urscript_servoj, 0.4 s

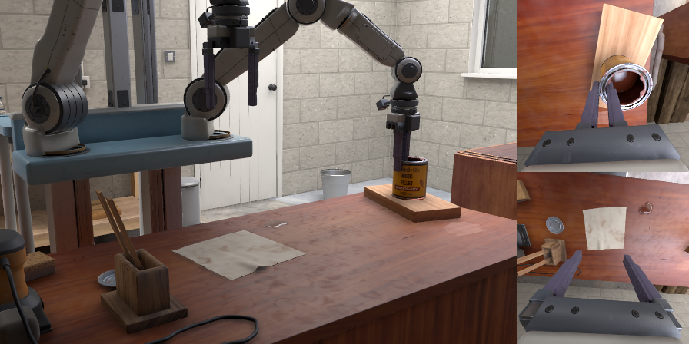R joints -37 15 90 0 75 37, 606 65 311, 0 0 -100, 0 100 0, 80. L joints 55 42 87 0 52 -55, 564 588 113, 0 0 -100, 0 100 0, 12. Torso joints 818. Camera 1494 -463 403, -81 54 -22, 55 83 0
servoj([-0.6539, 0.2630, 1.5749, -0.0001, 1.3035, 0.6540]) # right
rq_move(0) # right
servoj([0.9579, 0.7261, 1.5204, 0.0031, 0.8989, -0.9600]) # left
rq_move(217) # left
set_torso([0.818])

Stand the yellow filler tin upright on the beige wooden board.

servoj([0.9578, 0.7284, 1.5206, 0.0030, 0.8964, -0.9599]) # left
rq_move(134) # left
